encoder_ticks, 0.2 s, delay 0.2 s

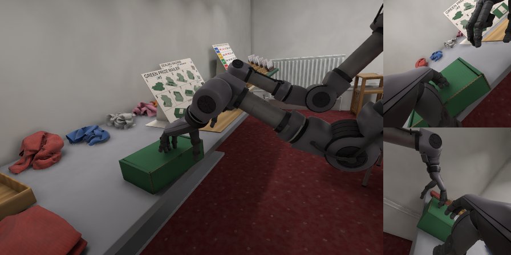R joints 35 -9 83 50 -80 -54, 634 -15 879, 20 46 -86, 35 79 51, 70, tips 15 4 124, 24 89 126, 5 89 125, -11 40 66, -27 38 60. L joints 30 -9 92 4 -78 -16, 640 172 853, 14 -4 -99, -94 31 -14, 80, tips 15 -1 125, 25 -94 125, 5 -100 125, -15 -92 122, -37 -91 108. Torso joints 366. Base. Camera 367 690 1150, 39 -85 -36, -92 -38 -11
2443,1950,2989,2618,1134,1428,70,15,4,124,24,89,126,5,89,125,-11,40,66,-27,38,60,2384,1945,3094,2094,1160,1865,80,15,-1,125,25,-94,125,5,-100,125,-15,-92,122,-37,-91,108,366,0,0,2048

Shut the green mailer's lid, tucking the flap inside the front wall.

2425,1965,3015,2629,1126,1486,64,15,9,124,24,86,125,5,85,125,-11,40,66,-27,38,59,2391,1943,3102,2092,1141,1868,77,15,-1,125,25,-91,126,5,-95,126,-15,-92,122,-37,-91,108,366,0,0,2048
